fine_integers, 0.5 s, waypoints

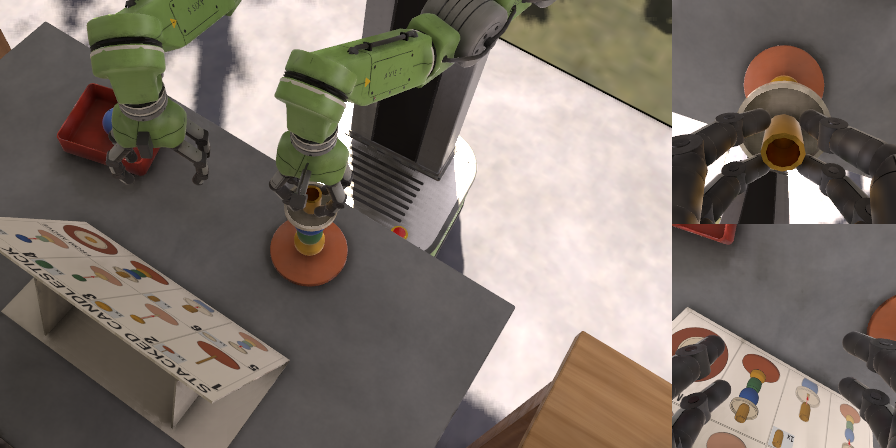R 606 -132 201, 0 1 -100, -51 86 0, 82, tips 18 -49 147, 18 49 147, -18 49 146, -18 -49 146. L 531 71 189, 0 0 -100, 27 -96 0, 19, tips 19 18 147, 18 -17 147, -18 -17 147, -18 18 147. Base. Camera 972 307 1073, -42 -18 -89, -49 87 5
60591,-13246,20059,-8319,30260,69,8157,1833,-4868,14669,1842,4889,14665,-1842,4888,14642,-1842,-4898,14644,53122,7080,18897,-31091,-4296,12,1904,1852,1788,14667,1842,-1716,14671,-1842,-1717,14651,-1842,1751,14670,0,0,0

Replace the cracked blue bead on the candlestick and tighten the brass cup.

60607,-13211,20069,-8320,30267,49,8198,1834,-4932,14667,1842,4923,14664,-1842,4922,14641,-1842,-4864,14645,53129,7163,18835,-29117,-11719,37,1870,1800,1718,14663,1842,-1814,14697,-1842,-1723,14633,-1842,1707,14656,-12,-14,1
